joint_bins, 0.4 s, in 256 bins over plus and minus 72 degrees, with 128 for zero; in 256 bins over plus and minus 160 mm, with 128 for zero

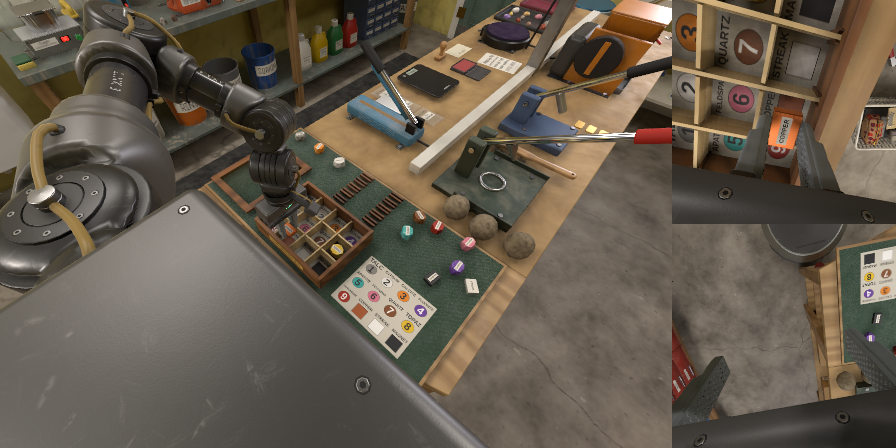R joints 131 37 -85 143 -79 42 -158, 326 -209 415, 0 0 -100, 0 100 0, 110. L joints 91 68 -123 130 -65 -19 -124, 324 407 82, 0 0 -100, -100 4 0, 25. Torso joints 875. Base. Head 42 55. Camera 104 48 680, 42 38 -82, 67 -74 0

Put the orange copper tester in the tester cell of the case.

128 128 128 128 128 128 128 255 122 127 127 124 134 124 124 50 128 128 128 128 128 128
